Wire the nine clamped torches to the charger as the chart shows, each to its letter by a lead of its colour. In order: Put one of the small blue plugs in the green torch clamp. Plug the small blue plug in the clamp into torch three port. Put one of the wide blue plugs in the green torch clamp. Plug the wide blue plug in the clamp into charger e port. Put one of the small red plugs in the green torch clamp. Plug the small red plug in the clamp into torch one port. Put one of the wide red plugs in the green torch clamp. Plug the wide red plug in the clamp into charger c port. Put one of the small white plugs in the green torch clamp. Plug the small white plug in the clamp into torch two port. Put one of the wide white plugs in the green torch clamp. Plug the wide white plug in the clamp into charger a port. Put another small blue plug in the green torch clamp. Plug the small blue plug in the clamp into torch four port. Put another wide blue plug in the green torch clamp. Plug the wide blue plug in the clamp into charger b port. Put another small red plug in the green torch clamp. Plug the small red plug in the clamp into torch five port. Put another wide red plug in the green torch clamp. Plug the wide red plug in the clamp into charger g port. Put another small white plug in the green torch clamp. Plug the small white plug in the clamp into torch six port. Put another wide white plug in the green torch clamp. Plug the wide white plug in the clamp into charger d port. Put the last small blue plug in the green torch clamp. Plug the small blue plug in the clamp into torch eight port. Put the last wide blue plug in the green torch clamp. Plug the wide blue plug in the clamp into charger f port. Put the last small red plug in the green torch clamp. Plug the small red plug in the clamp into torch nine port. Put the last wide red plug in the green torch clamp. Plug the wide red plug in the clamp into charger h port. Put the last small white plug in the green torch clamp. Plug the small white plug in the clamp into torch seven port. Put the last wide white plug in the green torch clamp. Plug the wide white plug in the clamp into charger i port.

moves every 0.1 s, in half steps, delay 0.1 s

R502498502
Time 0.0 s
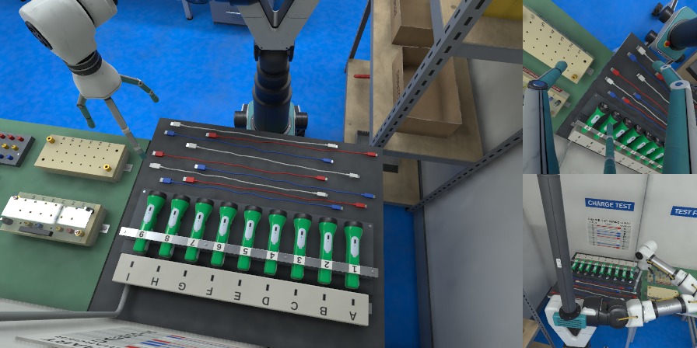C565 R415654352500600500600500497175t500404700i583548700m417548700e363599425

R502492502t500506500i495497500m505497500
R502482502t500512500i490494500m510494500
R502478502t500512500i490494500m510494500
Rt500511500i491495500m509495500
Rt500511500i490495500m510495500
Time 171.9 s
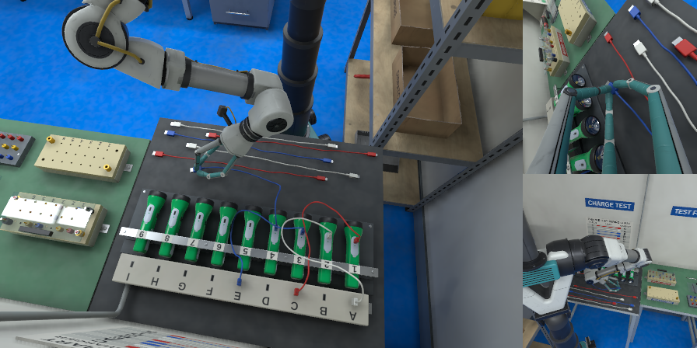C565 R452686338430569484568572516006t500498699i515505700m490504700e424593361

R497490488500450500500
R497490486500450500500
R497492486500450500500
R495494486498448500500
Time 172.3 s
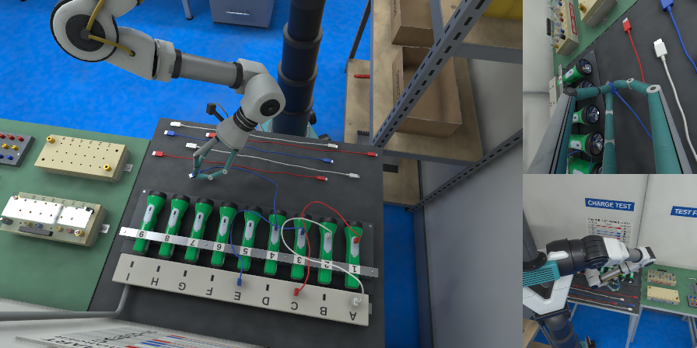C565 R452685335437570466561572534006t500498699i515505700m490504700e420589362

R495498486498448500500
R495500486498448500500
R495502484500450500500
R495504484500450500500
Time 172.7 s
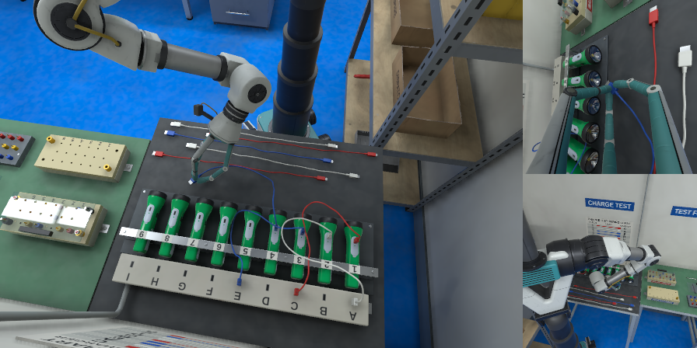C565 R452685331449569449549572548006t500498699i515505700m490504700e415585365

R493504482500450500500
R495506482500448500500e467448515
R493504482500448500500
R495504480500448500500
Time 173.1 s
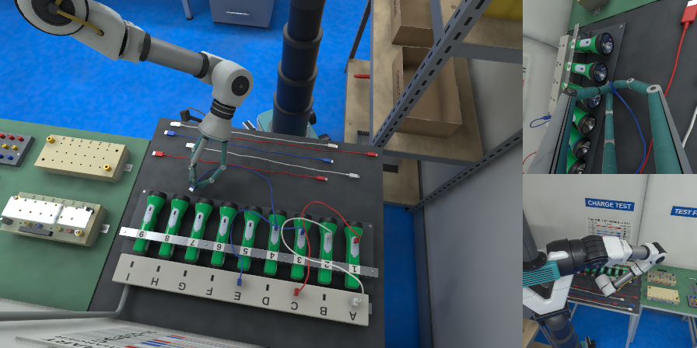C565 R452686327464569438535572560006t500498699i515505700m490504700e410579367

R493506482500450500500
R493506481500450500500
R493504484500458500500
R495502490500472500500
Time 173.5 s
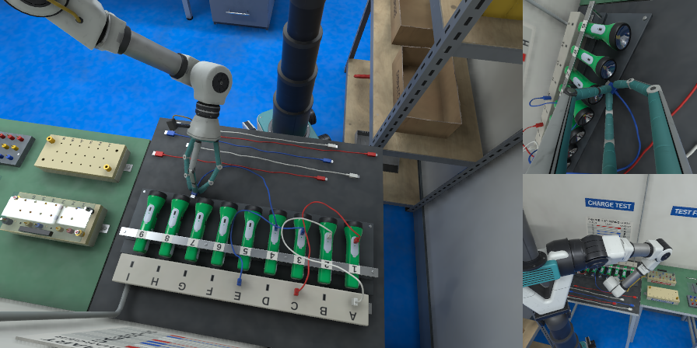C565 R452687323482569430517572567006t500498699i515505700m490504700e406571370

hold
Rt500503499i491494497m511497496
R502498500500498498500t500502499i492495497m510498497
hold
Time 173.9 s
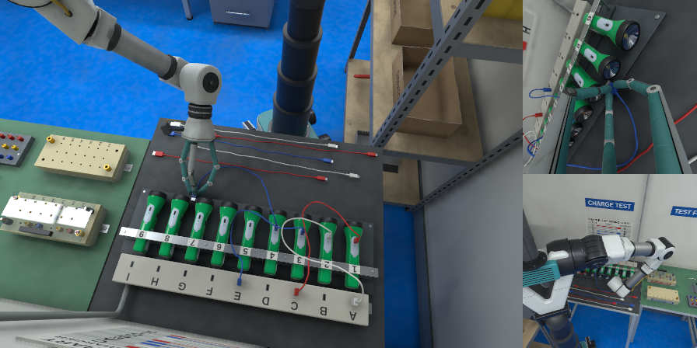C565 R452688322488569429511572568006t500498699i515505700m491504700e404568371

Ri491498497
hold
R504502500496506500500
R508512495488516503500m509496497
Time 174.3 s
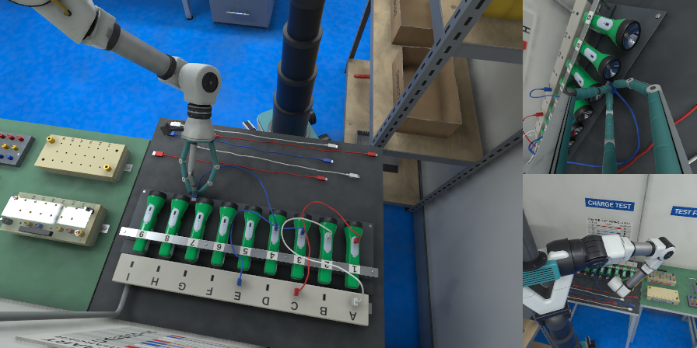C565 R452688322489569429511572568006t500498698i515504699m491504700e404568371

R510518493486520503500
R507518491488516503500
R503512492t500501500i496499499m505498499
Rt500501500i501500500m500501500
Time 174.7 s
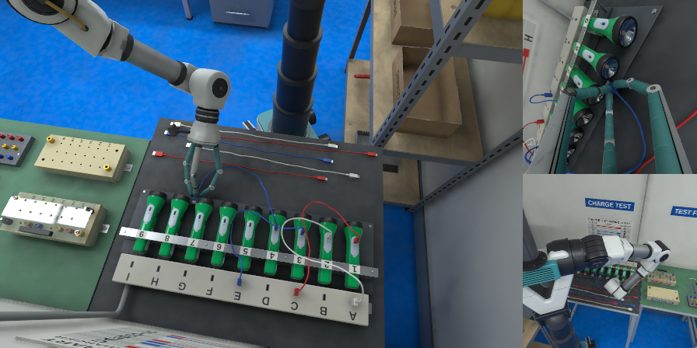C565 R452690320481565426516576563006t500498698i515504699m490504700e408575369

Rt500499500m499501500
Rt500498500i501501500
Rt500497500i501501500m498501500
Rt500497500i502502500m498502500
Rt500488500i506506500m493505499
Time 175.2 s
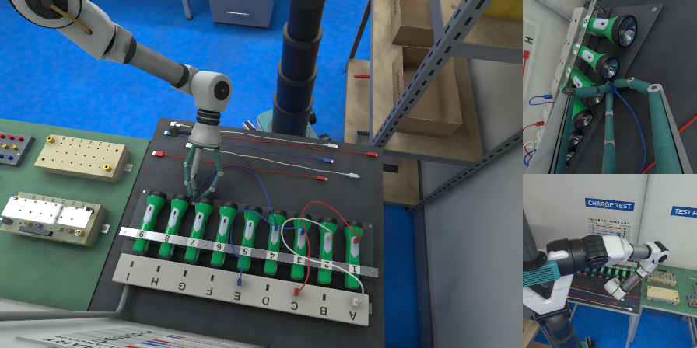C565 R452691320481564426517577562011t500495699i517505700m489505700e408576369

Rt500488501i505506500m492506499
Rt500490500i505508500m493506499
Rt500496500i504508500m495505500
R500496502i504509501m496505501
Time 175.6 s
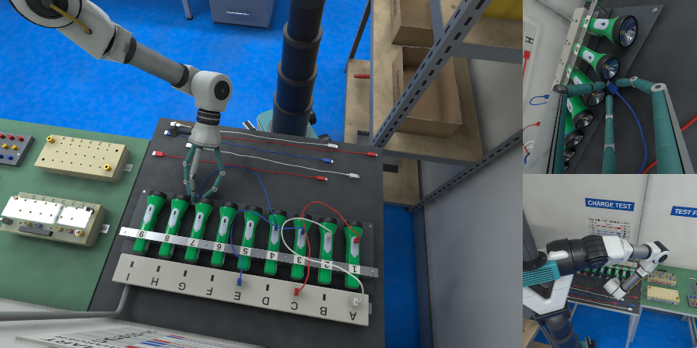C565 R452691320481564426516577562027t500482699i521508698m483508698e408576369

R502490504i497503501m500502501
R501488510496496502500t500501501i497502502m502500502
R501492518488492503500i497500501m503499501
R500498526482488503500i496498500
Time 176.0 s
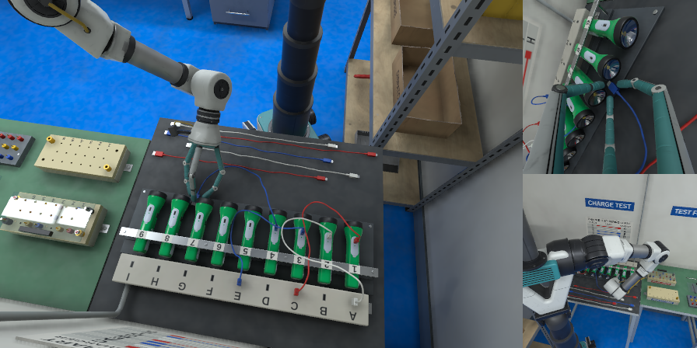C565 R452689320482563424515578561026t500482700i519511700m483510700e408575369

R498504532478484504500
R498504528480486503500
R500502520486490503500
hold
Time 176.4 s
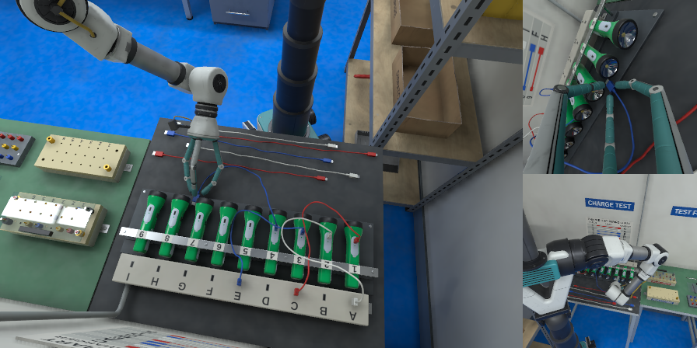C565 R452690324486555418510583554023t500482700i516509699m484509700e409579370

hold
hold
hold
R504504502500508500500t500503499i498498499m503498499
R508510501500514500500t500507498i492495498m509495497
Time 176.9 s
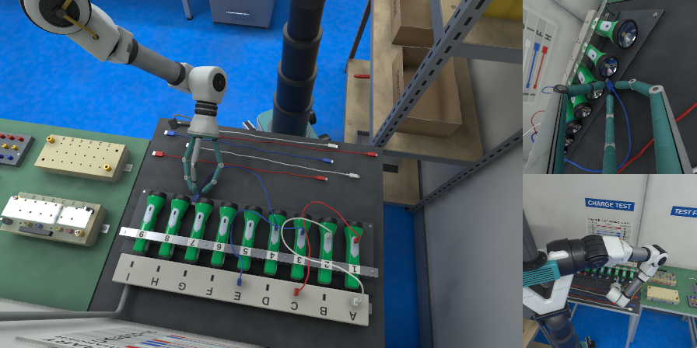C565 R452690324487553416509585553023t500482700i516509699m484509700e409580371

R508516501500514500500t500501500i500499500m501499500
R506518502t500503499i496498499m504498499
R502514502t500498501i502502501m497502501
Ri501501501m498501501
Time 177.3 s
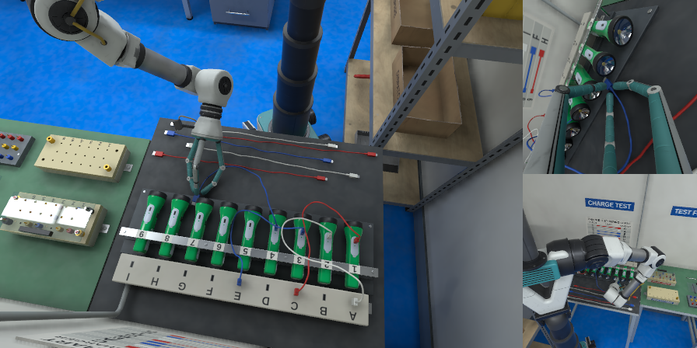C565 R453692324482553417512585552014t500486699i512507698m489507699e411584370

hold
Rt500502500i500501501m500500501
Rt500505500i498499501m503499501
Ri497499501
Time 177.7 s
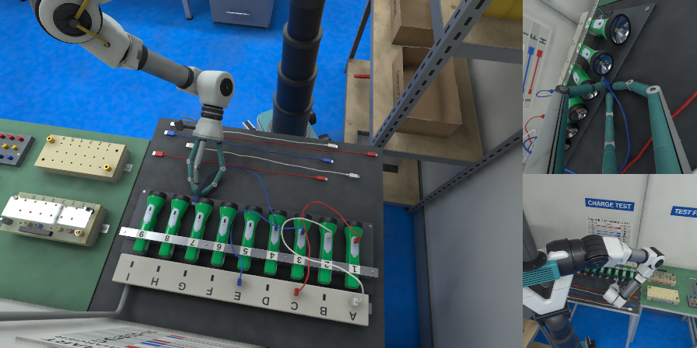C565 R453693324481553418512585552013t500486699i512506699m489506699e412585370

Rt500501500i496499500m504499500
Rt500499500i495499500m505498500
Ri496498500
Ri500501500m501500500
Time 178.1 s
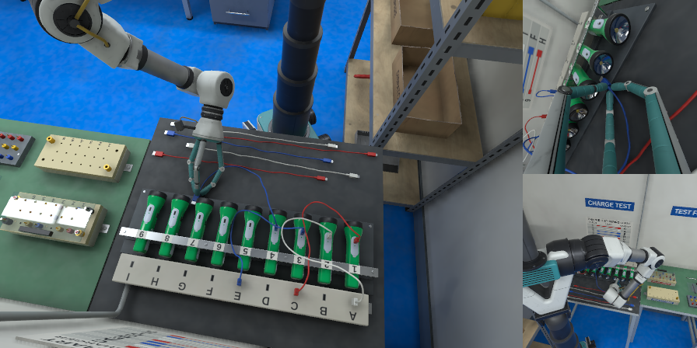C565 R453693324481553418512585552007t500488700i508504699m493504699e412585370

Rt500506499i495497498m506497498
Rt500510497i489495495m511494495
Rt500512496i486493494m514493494
Rm513493494
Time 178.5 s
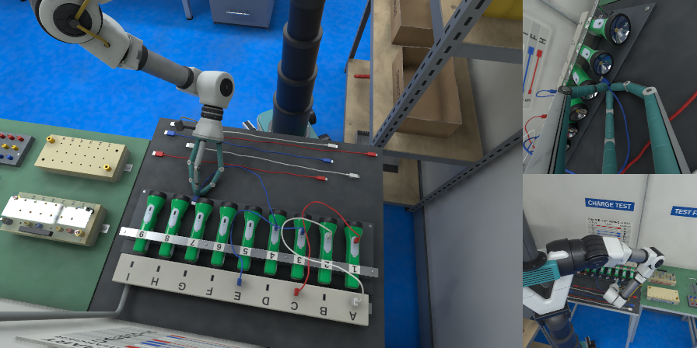C565 R453693324481553418512585552004t500489700i507503699m494503700e412585370

R500494506
R503488514
R503480520
R506474524
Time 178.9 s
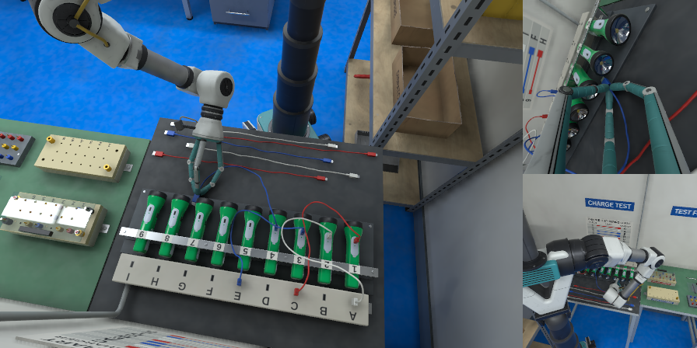C565 R453692324481553418512585552001t500492698i507503699m494502699e412584370

R506470526
R506470526
R503476520
hold
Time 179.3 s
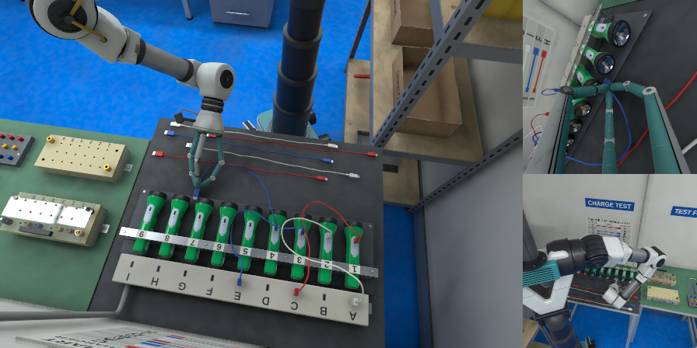C565 R454689328481554418512584552001t500493698i507503699m494502699e410583371

hold
hold
hold
R524466498505512492500
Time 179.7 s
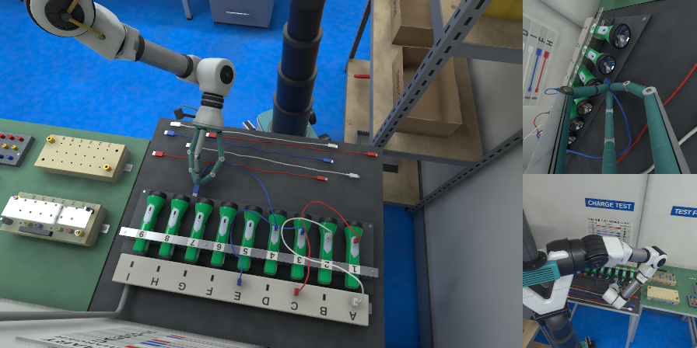C565 R454687329481553418512585552001t500493698i507503699m494502699e410582371

R546432493513522481500e489462489
R565404487518532473500
R575396480520536468500
R580402470522536466500
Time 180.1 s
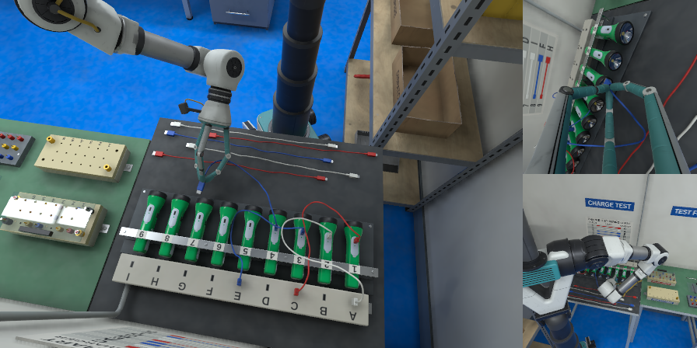C565 R460678328477560424526579555001t500493698i507503699m495502699e409578370

R587410457522536466500
R598420441522536468500
R607430426520536468500
R614440413520536468500
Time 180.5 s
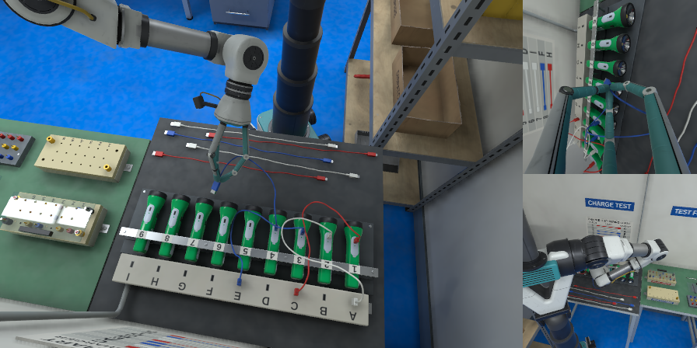C565 R473666322475573436550566556001t500493698i507503699m495502699e409574366

R615446407520534468500e557504434
R617448405522534468500
R617450403522534468500
R615456399522536468500
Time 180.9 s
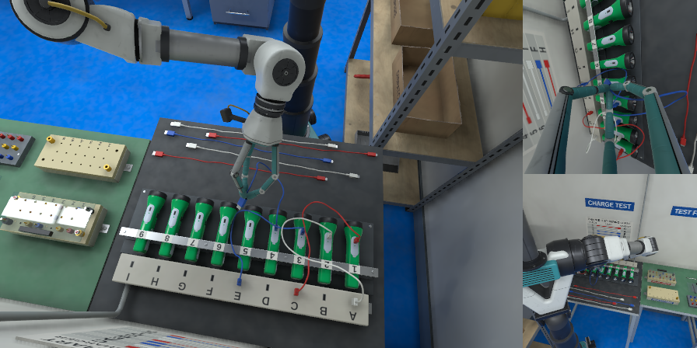C565 R493658306478584451572548550001t500493698i507503699m494502699e421576353

R610464395522536466500
R606476390522536466500
R602484386522536466500
R597492382522536466500e584504448
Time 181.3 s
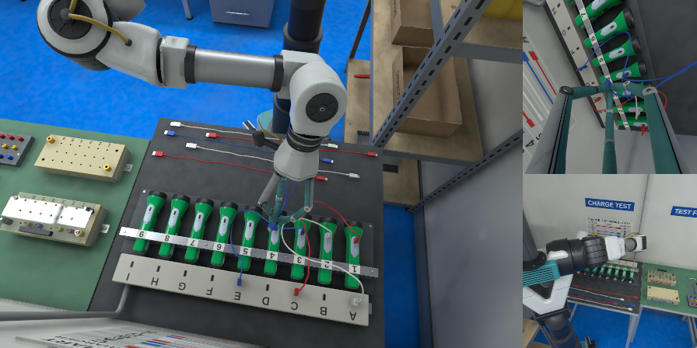C565 R508654291484592463586531540001t500493698i507503699m494502699e431577345

R593496383521536464500
R588502385521536464500
R582506390521536464500
R569518399522536466500
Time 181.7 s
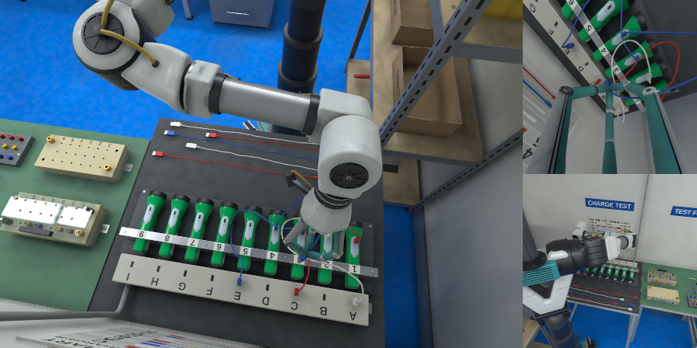C565 R523655274496597477597510524001t500493698i507503699m494502699e445578337

R553530410520536466500
R536542425520536466500
R521552438520536466500
R511562453518536469500
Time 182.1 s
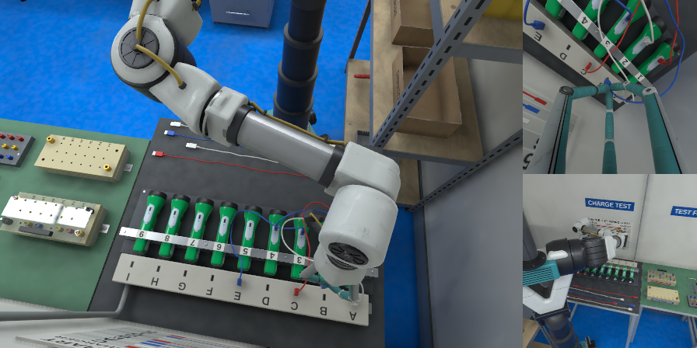C565 R532660260510599489599491505001t500493698i507503699m494502699e458581333

R501564466516534471500
R500548480510524479500
R497526490
hold
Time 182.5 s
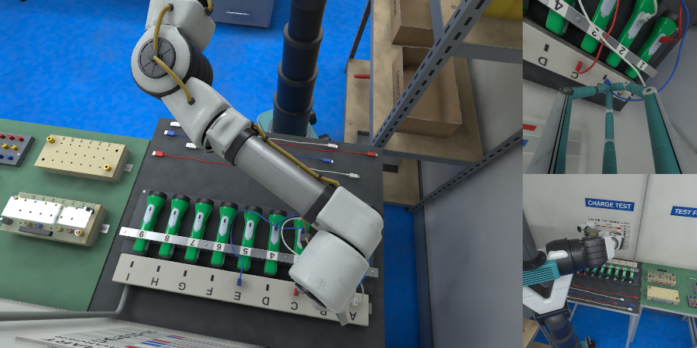C565 R533669254523597495596477487001t500493698i507503699m494502699e463585333

R502500502500502498500
hold
hold
R494504506499502490500
R489510509499504484500
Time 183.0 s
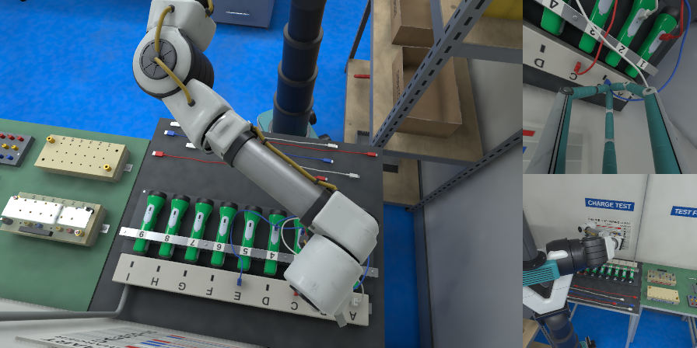C565 R534670254524597495596475485001t500493698i507503699m494502699e464586333

R487510509499506484500
hold
R498500504500502494500
hold
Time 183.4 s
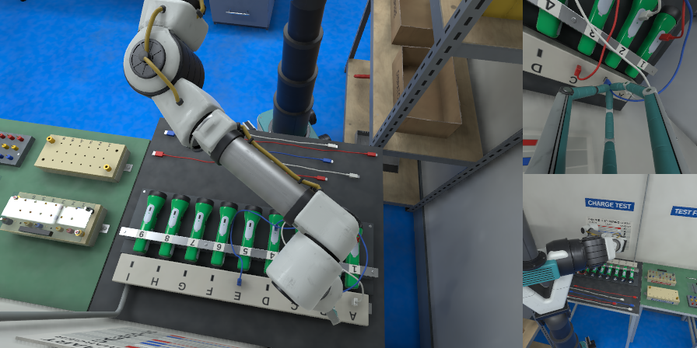C565 R532672255531595494593468483001t500493698i507503699m494502699e459587335

hold
hold
hold
hold
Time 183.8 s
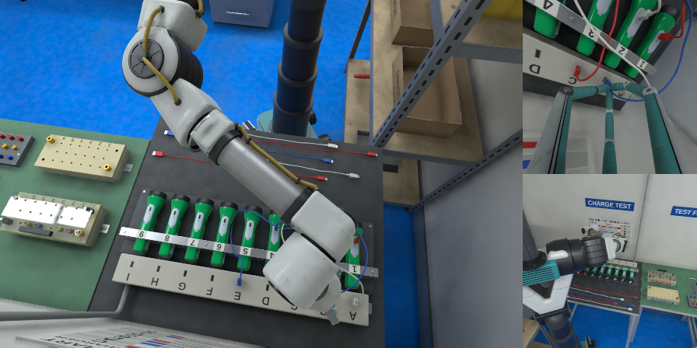C565 R532672255532594494593467483001t500493698i507503699m495502699e459587336

hold
R500496504
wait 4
R500498502
R500502502
R500506502500500502500
R502510504503500512500
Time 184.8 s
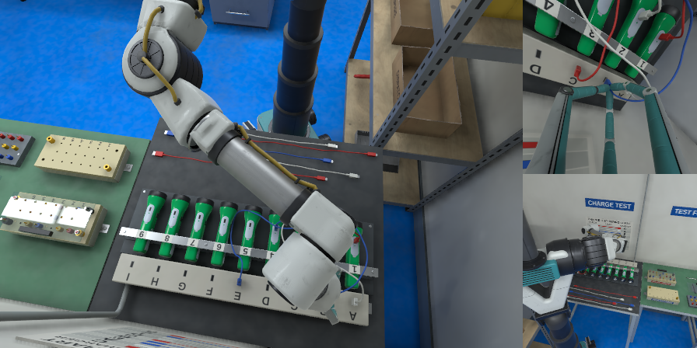C565 R532672255532594494593467483001t500493698i507503699m495502699e459587336

R506510504504500522500
R510510503506500530500
R510512503506500532500
R506516504504500526500
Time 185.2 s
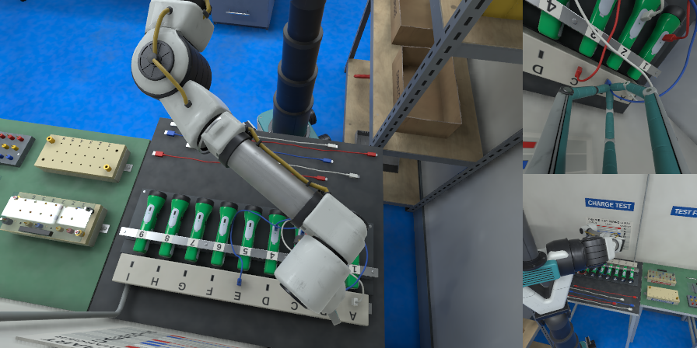C565 R532673255524597495595475483001t500493698i507503699m495503699e464587334

R502520506
R498522506
R496524506
R494524506
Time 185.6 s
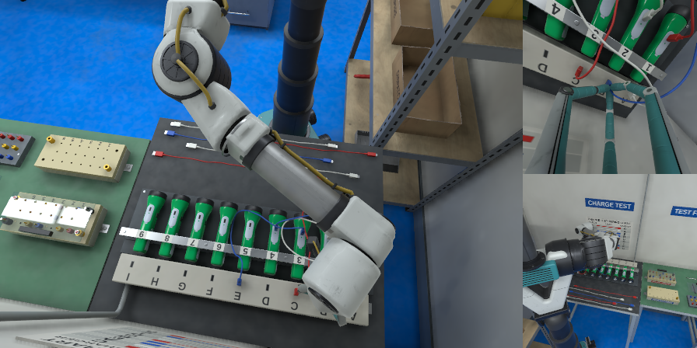C565 R533674255514599496597485482001t500494698i507503699m495503698e471586332

R496520504
hold
hold
hold
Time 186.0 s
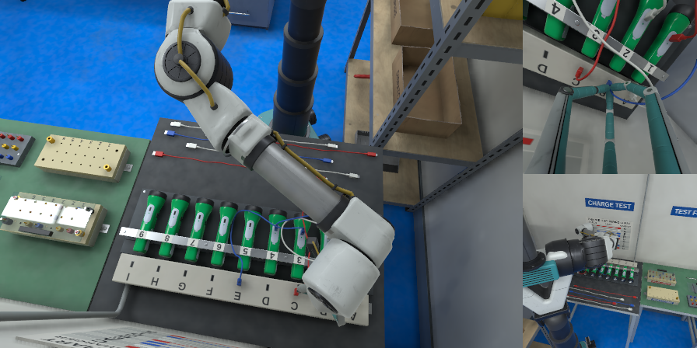C565 R533675255514599496597486482001t500493698i507503698m495503698e472586332

R498506504
R500498504t500506498i487494496m511494496
R500496504t500503499i492496497m507496497
Rt500497501i499500500m499501500
R500496504t500493502i505504501m493504501
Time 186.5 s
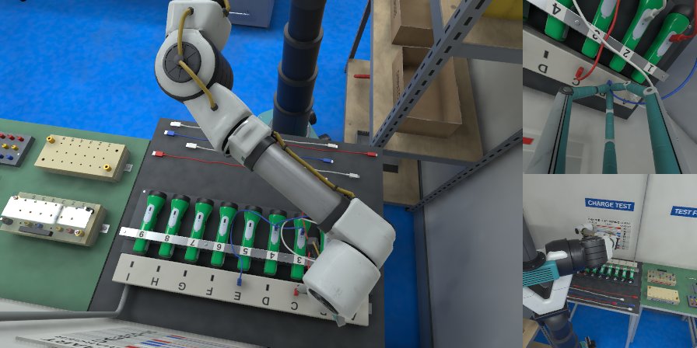C565 R533675254514599497597486482001t500493698i507503699m495503698e472586332

Rt500492501i506504501m493505501
Ri506504501m494504501
Rt500499500i502501500
hold
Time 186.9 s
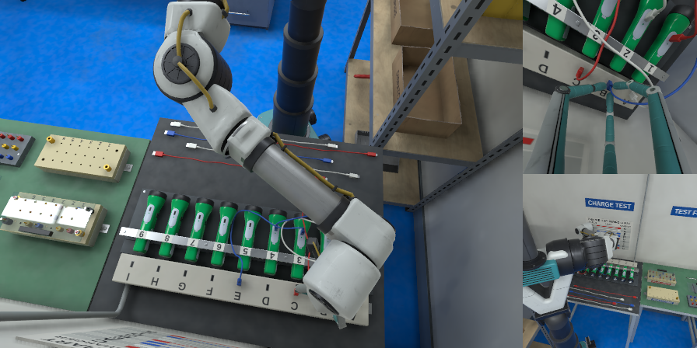C565 R532675255514599497597486482016t500485699i513507700m488507699e471586332

R500492504t500499500i501500500m499500500
R496470506498500498500e480486498
R493442509494500496500t500498500i501501500m498501500
R489418517487502491500i501501500
